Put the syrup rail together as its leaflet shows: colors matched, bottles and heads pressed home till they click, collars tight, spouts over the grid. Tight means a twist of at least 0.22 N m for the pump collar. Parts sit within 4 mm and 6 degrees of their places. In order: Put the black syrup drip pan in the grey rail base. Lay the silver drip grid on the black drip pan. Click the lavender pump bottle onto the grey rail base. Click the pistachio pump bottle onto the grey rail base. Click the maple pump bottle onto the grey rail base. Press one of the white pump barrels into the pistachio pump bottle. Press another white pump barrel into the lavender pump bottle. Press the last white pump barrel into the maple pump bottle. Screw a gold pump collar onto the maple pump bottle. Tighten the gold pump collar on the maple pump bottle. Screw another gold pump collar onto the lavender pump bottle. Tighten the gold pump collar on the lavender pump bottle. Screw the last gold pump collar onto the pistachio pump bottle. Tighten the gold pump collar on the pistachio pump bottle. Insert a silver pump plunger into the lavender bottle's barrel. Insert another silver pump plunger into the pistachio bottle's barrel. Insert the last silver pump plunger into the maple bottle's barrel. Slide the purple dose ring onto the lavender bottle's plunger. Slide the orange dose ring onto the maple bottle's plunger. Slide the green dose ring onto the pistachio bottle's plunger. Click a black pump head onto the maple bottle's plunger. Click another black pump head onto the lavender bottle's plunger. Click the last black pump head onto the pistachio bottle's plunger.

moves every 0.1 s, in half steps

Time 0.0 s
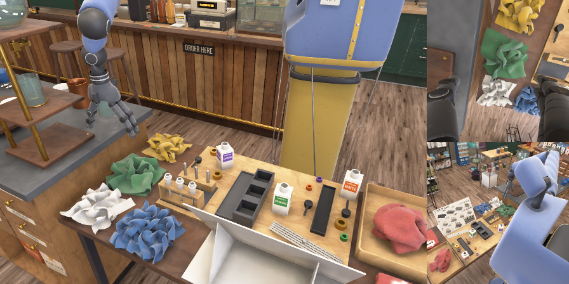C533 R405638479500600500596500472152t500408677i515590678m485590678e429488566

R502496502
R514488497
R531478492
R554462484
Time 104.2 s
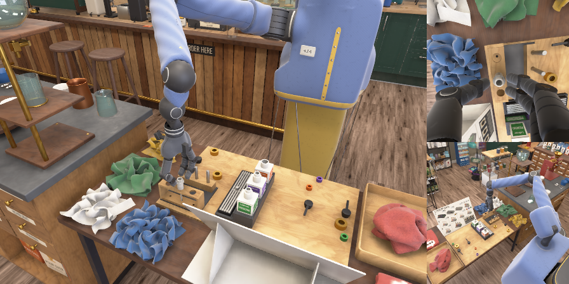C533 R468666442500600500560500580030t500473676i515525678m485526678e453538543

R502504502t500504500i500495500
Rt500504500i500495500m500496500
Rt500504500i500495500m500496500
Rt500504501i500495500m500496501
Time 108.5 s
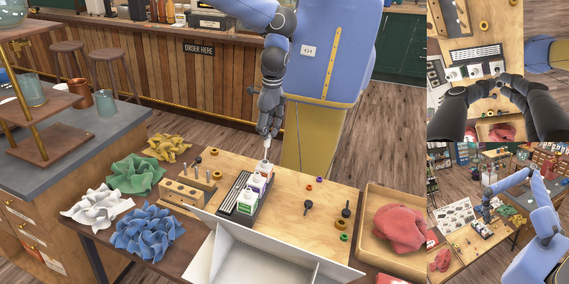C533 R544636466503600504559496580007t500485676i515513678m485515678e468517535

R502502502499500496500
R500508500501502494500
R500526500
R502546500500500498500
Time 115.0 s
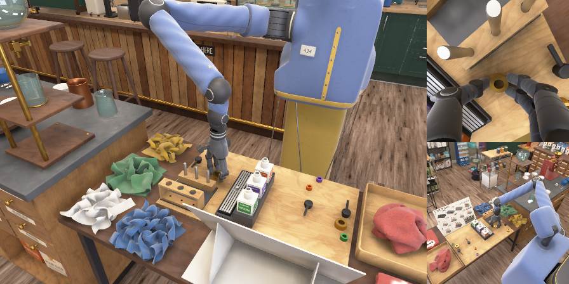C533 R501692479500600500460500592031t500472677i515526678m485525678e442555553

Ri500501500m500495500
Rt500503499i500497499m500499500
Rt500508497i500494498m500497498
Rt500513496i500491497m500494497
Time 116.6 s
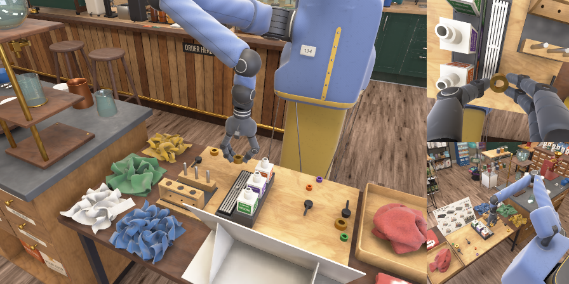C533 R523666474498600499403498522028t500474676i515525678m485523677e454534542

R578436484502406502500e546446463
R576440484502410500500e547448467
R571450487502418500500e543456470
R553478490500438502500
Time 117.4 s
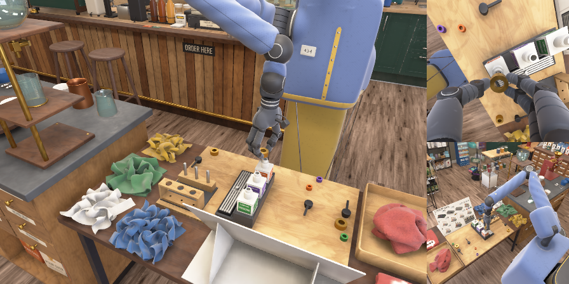C533 R543657470498600499419497441028t500474676i515525678m485523677e468523530

hold
hold
hold
hold
hold
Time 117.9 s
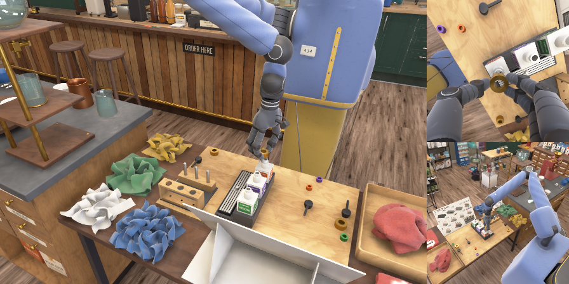C533 R543657470498600499419498441028t500474676i515525678m485523677e468523530

hold
R507504495498500498500
R510508490497500496500
R510510490
R508508490
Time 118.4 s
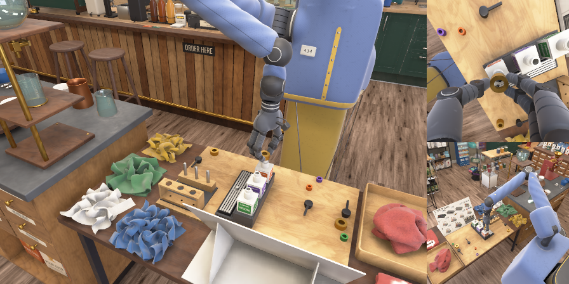C533 R544659468500600498419498441028t500474676i515525678m485523677e468525529

R507508495
R506510499
R502510502
R502510502
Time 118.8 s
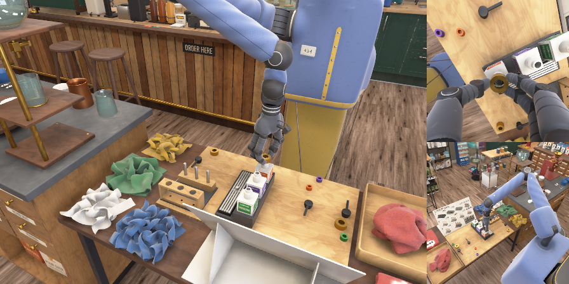C533 R545662467499600498419498441028t500474676i515525678m485523677e468527527

R502508502
R504510501
R504510499
R502510500
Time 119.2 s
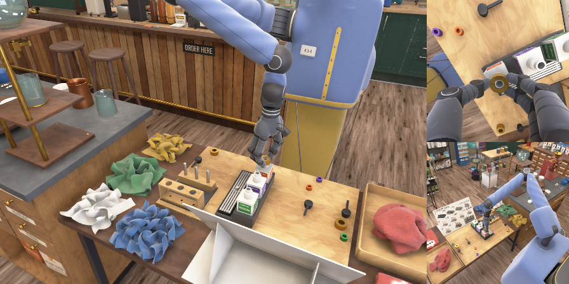C533 R545664467499600498419498441027t500474676i515525678m485523677e468528526

hold
hold
R502506500500540500500e498510498
R502506500500580500500
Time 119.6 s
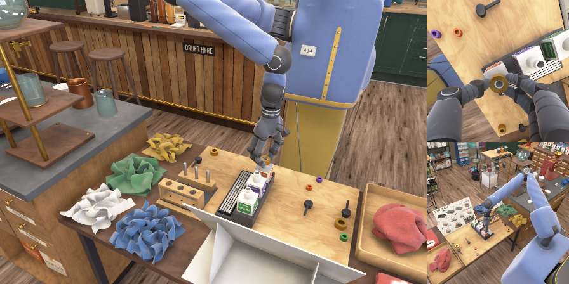C533 R545664467499600498413498450027t500474676i515525678m485523677e468529526

R504504499500596500500
R502504500500600500500e495522493
R502504500500602500500
R500504500500600502500
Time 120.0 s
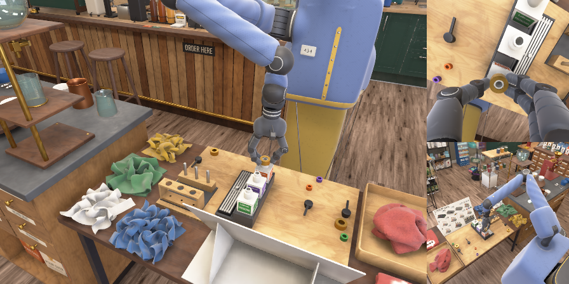C533 R545665467499600499402499519027t500474676i515525677m485523677e467532525

R500504500500600502500e493524495
R500502502498600500500
R500502502498602500500
R498504502500600500500e492524499
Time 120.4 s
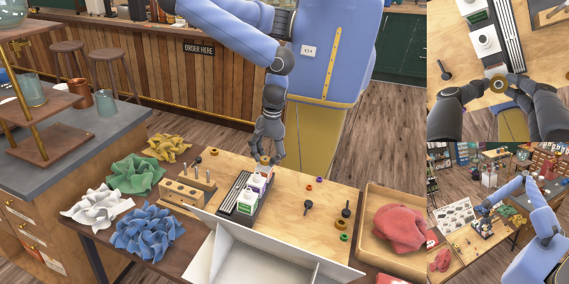C533 R545665467498600500438499579027t500474676i515524677m485523677e466537524

R498502502502600500500
R499502504500602502500
R499504504500600502500e490526500
R499502504500600500500
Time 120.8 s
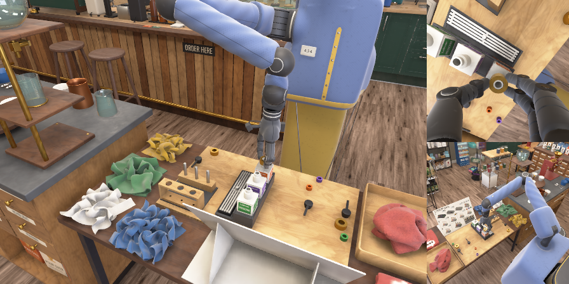C533 R545665466499600501506499600027t500474676i515524677m485522677e465540524

R499502504500602500500
R501502506502600500500e489524504
R501502506502600500500
R501502506500600500500
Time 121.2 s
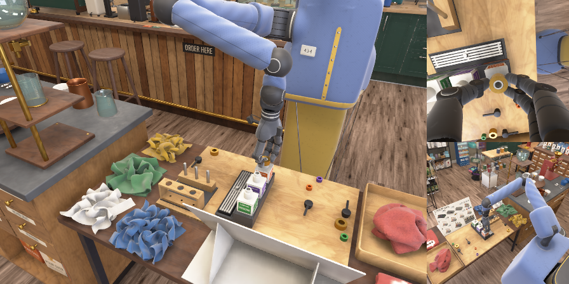C533 R545665466501600502571498571027t500473676i515524677m485522677e462545525

R501502508500600500500e487524508
R501502508502600500500e491522506
R503502508502600500500e489524506
R503502508500600500500e487524508
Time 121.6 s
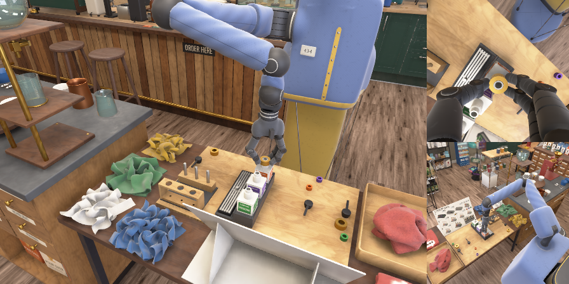C533 R544665467502600501600498506027t500474676i515524677m485523677e460548527

R503502508500600500500e487524508
R505502507502596500500e489526506
R505500507502594500500e491518506
R505500505500594500500e501486504
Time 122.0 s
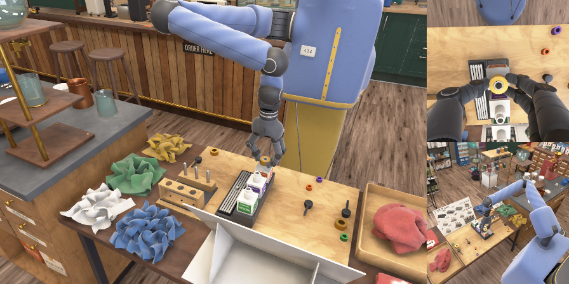C533 R544665467503600500580498440027t500474676i515524677m485523677e459552528

R505500505500592500500e501482504
R507500505500592500500
R507500505500596500500e492516503
R505500503500598500500
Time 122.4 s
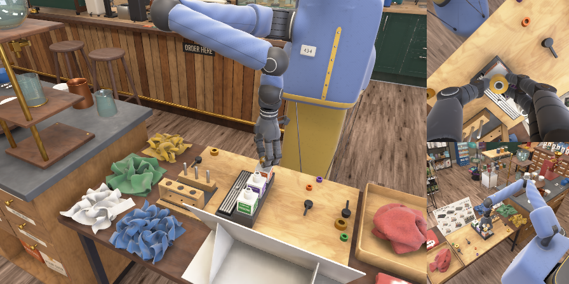C533 R544665467502600498525498403027t500474676i515524677m485523677e459550528

R505500503500570500500
R505500503500532500500
hold
hold
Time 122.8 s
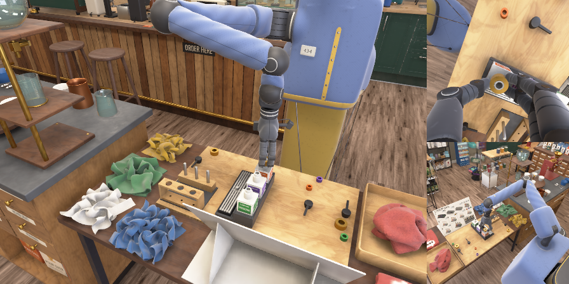C533 R544665467501600498494498400027t500474676i515524677m485524677e458552528

Rt500510497i500493498e502488502
R504500501500498500500t500504499i500497499m500497499e504480501
Rt500499500i500501500m500501500e502488502
R505500503500492500500t500498500i500502500m500502500e499490504
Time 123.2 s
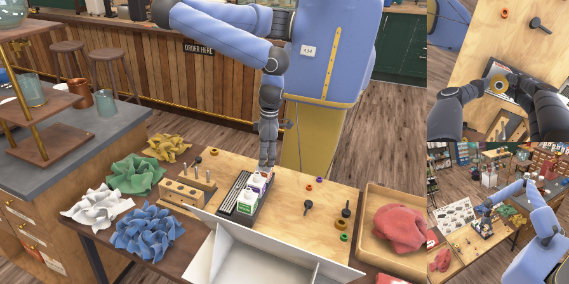C533 R545665467501600498494498400029t500474676i515525678m485524677e459548528

R504500501502462500500t500497500i500503500m500503500e501480504
R502498502502430500500t500497500i500503500m500503500
R502496502500410500500e503482504
R502498502500404500500i500501500
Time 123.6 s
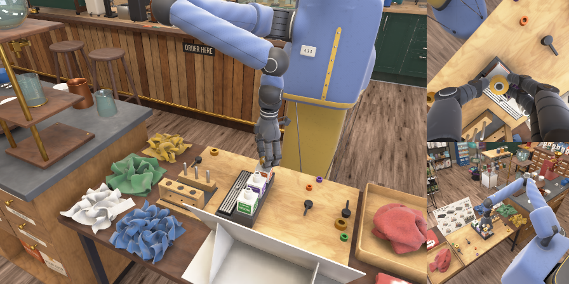C533 R545665467502600499537498407036t500470676i515529678m485528678e461544528

R500496500500404500500t500499500m500501500e504484501
R502498500500402500500
R502496500500400500500i500501500m500501500e508482499
R502498500500402500500t500499500
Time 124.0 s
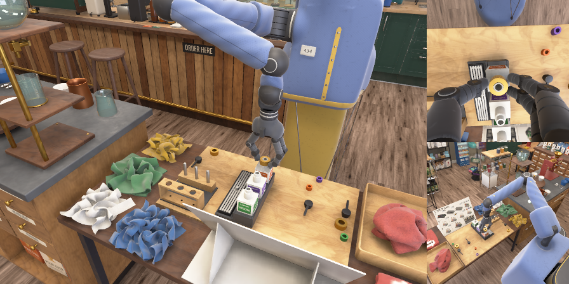C533 R545665468503600501589498455037t500469676i515529678m485529678e462540527

R502496500500404500500e509482496
R502498500500402500500
R502498500500402502500e513480494
R502498500500404502500m500501500
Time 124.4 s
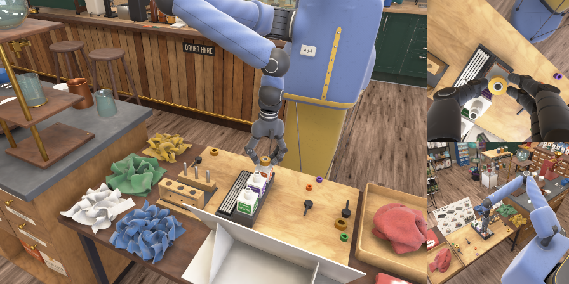C533 R544665467502600502597498524038t500469676i515530678m485529678e465536526

R502496500500404500500
R504496499500406500500
R502498502500404500500
R504498501500398500500
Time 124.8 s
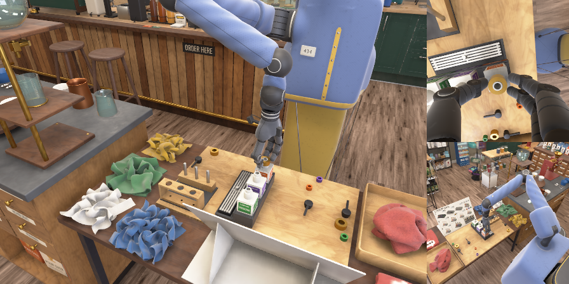C533 R544665467500600502559498581039t500469676i515530678m485530678e467533525

R504498501500396500500
R504496499500398502500
R504496499500398502500e511480496
R504498501500398500500
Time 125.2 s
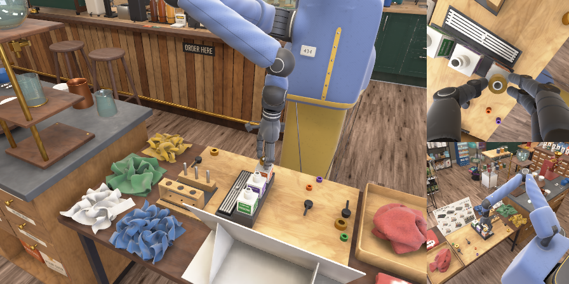C533 R545665467498600502488498599039t500468676i515530678m485530678e470529524

R502498502500398500500e509478502
R502498502500400500500
R504496501500402500500
R502498502500404500500e507482503
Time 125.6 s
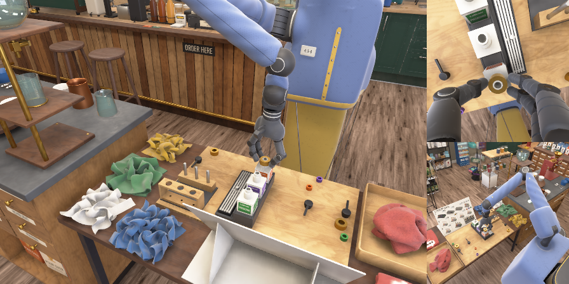C533 R545665467498600500425498566039t500468676i515530678m485530678e473525524

R502496502500402500500
R503496504500402500500
R503498504500402500500e505486505
R500498502500402500500t500505500i500496500m500496500
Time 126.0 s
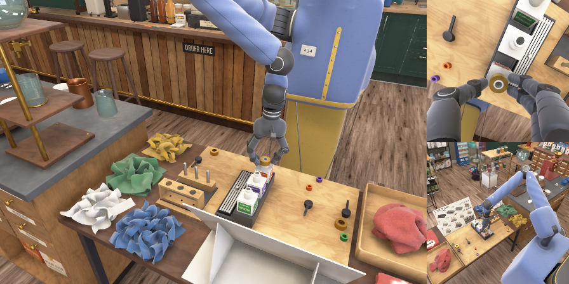C533 R545665467498600498400498499039t500468676i515530678m485530678e475520524

R502496500500404500500e507484505
R502498502500412500500t500505500i500496500m500496500
R502498502500446500500t500499500i500496500m500496500
R502498502500488500500t500499500i500500501m500496500e490512502
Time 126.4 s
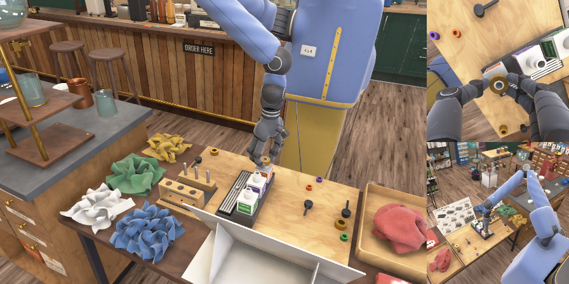C533 R545665467499600497417498444032t500472677i515526678m485526678e476517525

R502498502500540500500m500496500e472546501
R504498499500580500500t500501500i500499500m500501500
R502500500500598500500t500506498i500495498m500497499
R504498499500600500500t500510497i500492497m500494498
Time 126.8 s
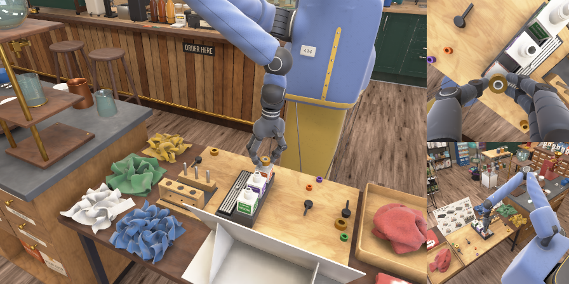C533 R545665467499600498401499487031t500471677i515525678m485524678e472524525

R504498499500600500500t500513496i500491497m500492498e491524496
R502498500500598500500
R502498500500598502500i500491498m500493498
R500498500500598502500e491520498
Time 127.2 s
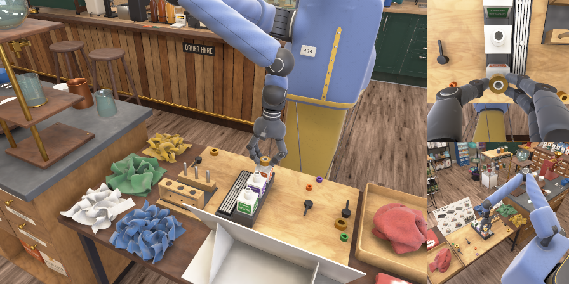C533 R545665467498600500417498556028t500473676i515524678m485523677e470529524

R500498500500598500500
R500498502500600500500
R500498502500600500500e486522503
R500498502500598502500e498506498
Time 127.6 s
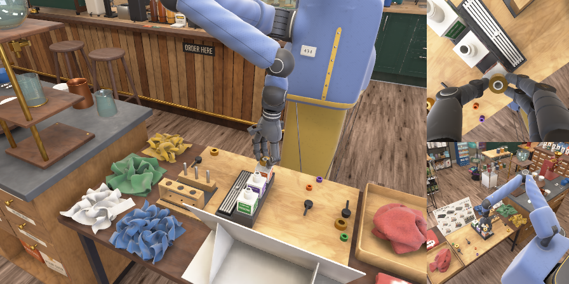C533 R545666467499600501474498596028t500473676i515524678m485522677e468533524

R500498502500596502500e498502500
R501498504500596502500
R499498504500596500500e485520507
R499498504500598500500
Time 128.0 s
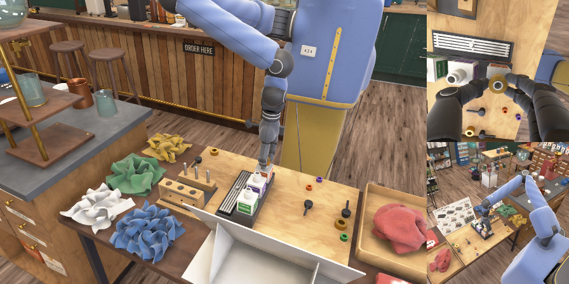C533 R545666467500600502543498590028t500472676i515524678m485522677e467535524

R499498504500598500500
R501498506500600500500e483526509
R501498506500598500500
R501498506500598502500
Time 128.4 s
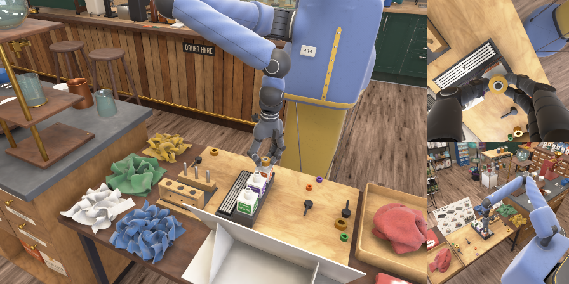C533 R545666467502600502592498539028t500472676i515524678m485522677e464539526

R501498508500598502500e487522506
R503498508500598500500e487520508
R503498508500598500500e485522509
R503498508500598500500e487524506
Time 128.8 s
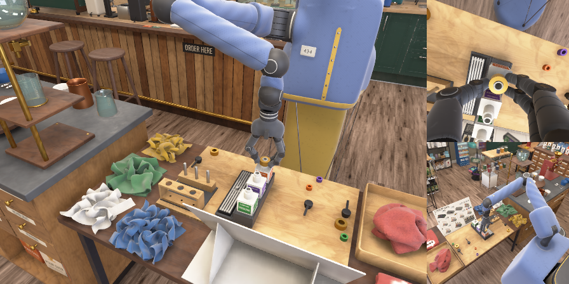C533 R544666467502600501595498469028t500473676i515524678m485523677e461544527

R505498507500598500500e487522506
R505498505500598500500e487522506
R505498505500598500500
R507498505500596500500e491520504
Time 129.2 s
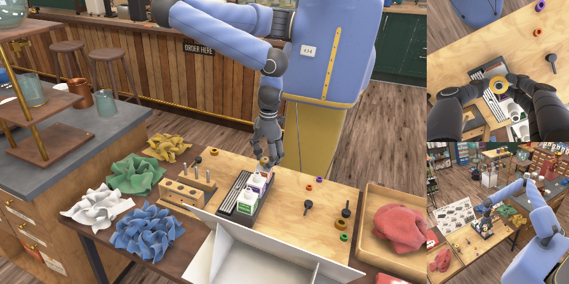C533 R544666467502600499551498414028t500473676i515524678m485523678e459548528

R507498505500598500500
R507498505500588500500e494516501
R507498503500554500500
R505498503500520500500
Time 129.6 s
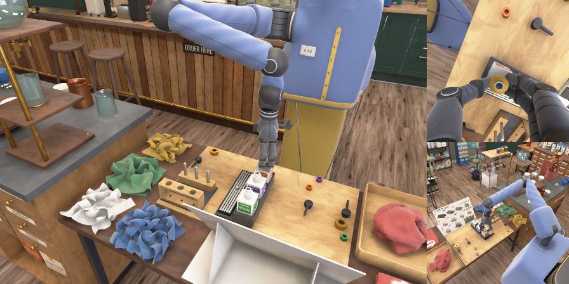C533 R544666467501600498495498400028t500474676i515525678m485524678e459550528

hold
hold
R505498503502496500500t500507498i500493498m500494498e500490502
Rt500502500i500498500m500498500e504482501
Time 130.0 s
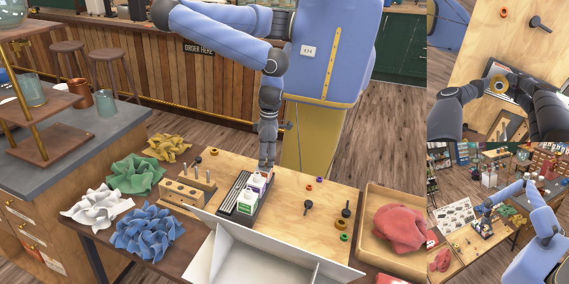C533 R544666467501600498493498400028t500474676i515525678m485524678e459549528

R506498501500496500500t500499500i500501500m500501500
R507498503500490500500t500498500i500502500m500502500e502488502
R505498503500460500500t500497500i500503500m500504500e506476501
R504498501500428500500t500497500i500503500
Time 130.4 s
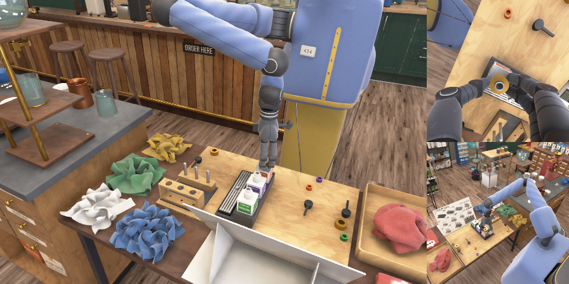C533 R545666468502600498506498400033t500471677i515527678m485527678e461545528

R502498502500412500500t500498500e503484504
R500498500500404500500
R500496500500400500500e506482501
R502498500502402500500i500501500m500501500
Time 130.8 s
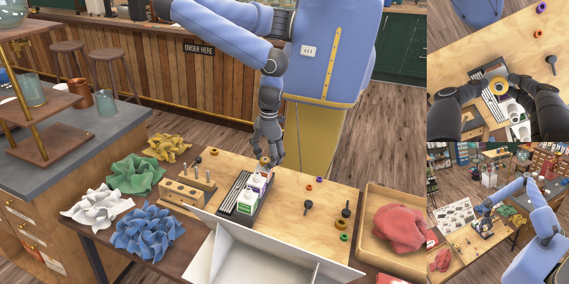C533 R544666468503600500567498426037t500469677i515530679m485528678e462541528

R502496500500402500500e511482496
R502498500500402500500
R502496500500402500500t500499500m500501500
R502498500500402500500e513482494
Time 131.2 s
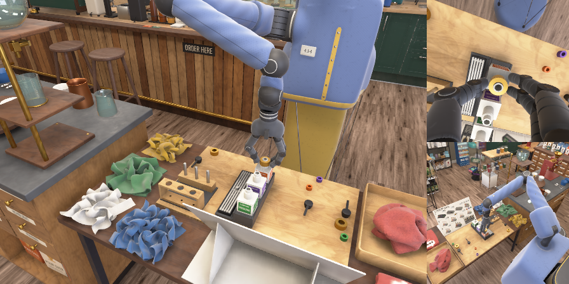C533 R545666467503600502599498488038t500469677i515530679m485529678e464537527

R502498500500404502500
R504496499500404502500e505500493
R502498500500404500500
R502498500500404500500e508490497
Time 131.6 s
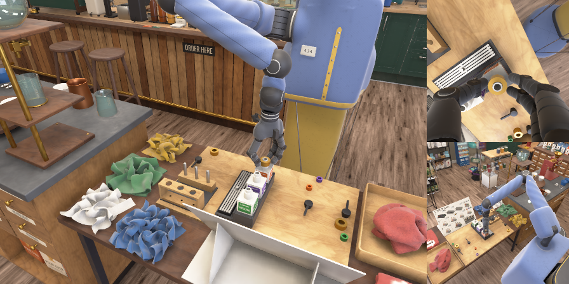C533 R544666467501600503584498555039t500468677i515530679m485530678e466535525

R502496500500400500500
R504496501500398500500e515476495
R504498501500396500500
R504496501500398500500
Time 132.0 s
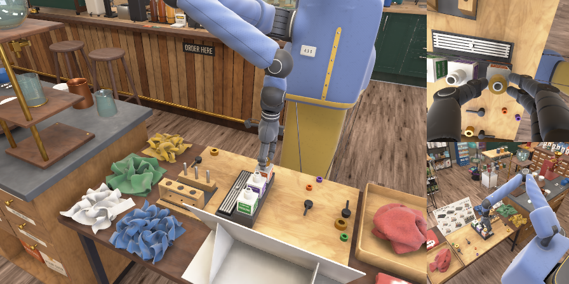C533 R545666467499600502525498597039t500468677i515530679m485530678e470530524

R502498502500396500500e514480497
R502496500500398500500
R504496501500398500500
R504498501500398500500e512480500
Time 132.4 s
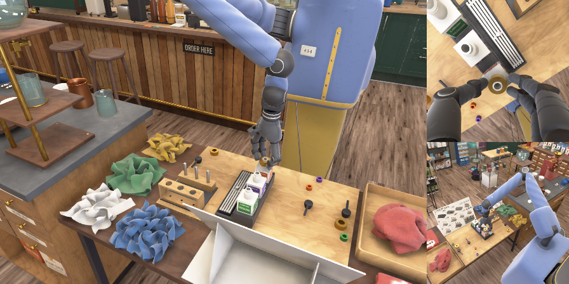C533 R545666467498600501451498587039t500468677i515530679m485530678e473525523

R504498501500400500500
R502496502500398500500
R503498504500402500500e505482505
R502498502500402500500
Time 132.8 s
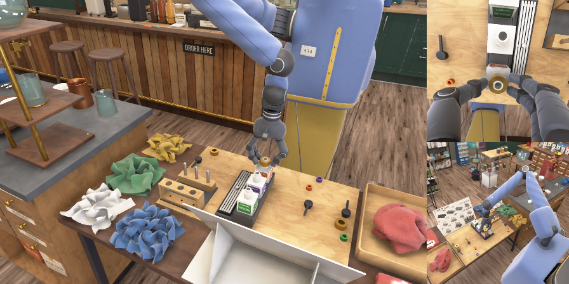C533 R545666467498600500405498533039t500468677i515530679m485530678e475520524

R504496501500402500500
R502498502500402500500t500505500i500494499m500495500e505484505
R502498502500402500500
R502496502500414500500t500505500i500494500m500495500
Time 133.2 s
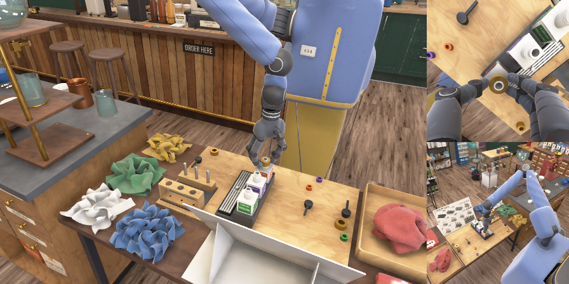C533 R545666467499600498407498463033t500471677i515527678m485527678e478516524

R502496502500448500500t500500499i500495500m500495500
R502498502500496500500t500502500i500499500m500499500e486516503
R502498502500546500500t500506498i500496498m500496498e468546502
R502498500500582500500t500511497i500493497m500493497
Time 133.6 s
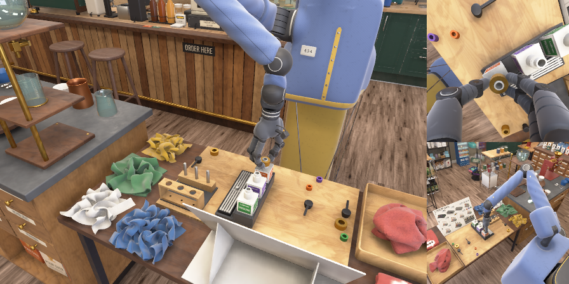C533 R545666467499600498411498455030t500473677i515525678m485525678e475519525

R502498500500598500500t500512496i500491497m500491497
R504498499498600500500e489524496
R502498500498600500500
R502498500500598500500
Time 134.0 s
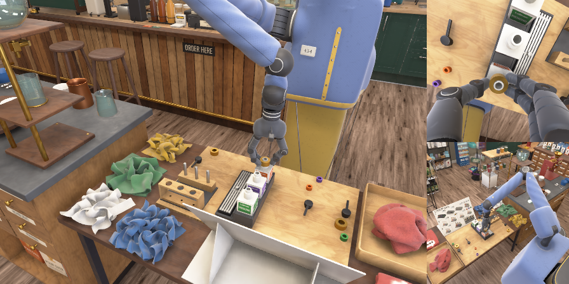C533 R545666467498600499403499524028t500474676i515524678m485523677e472525524

R500498500500598500500e495522495
R500498502500598502500
R500498502500600502500
R500498502500600500500e488526500
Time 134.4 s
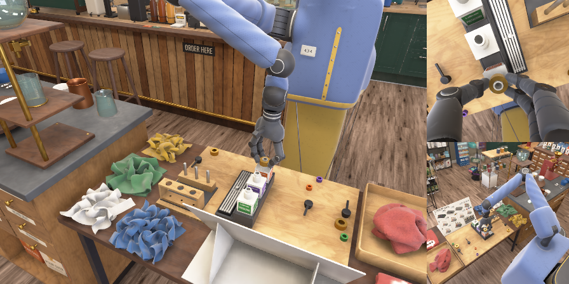C533 R545666467498600500443498582028t500473676i515524678m485523677e470529524

R500498502500602500500
R500498502500604500500
R501498504500604502500e484526503
R499498504500602502500e492508503
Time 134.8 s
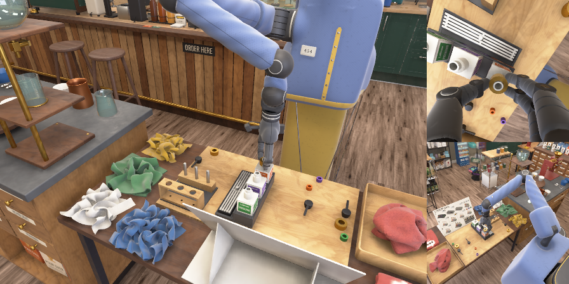C533 R545666467499600502514499599028t500473676i515524678m485523677e467534524

R501498504500598500500e498504502
R501498504500596500500
R501498506500596500500e485520507
R501498506502596500500
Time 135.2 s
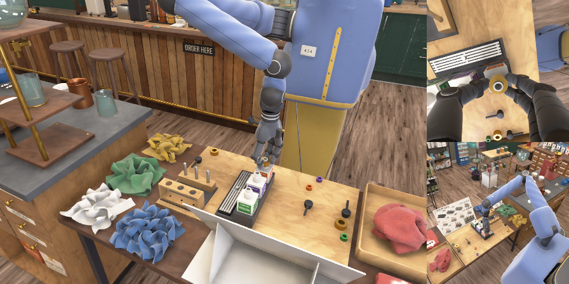C533 R544666467500600502575499566028t500473676i515524678m485523677e466536525

R501498506502600500500e485524507
R501498506500600500500
R503498508500596500500e485524509
R503498508500598500500e489524506
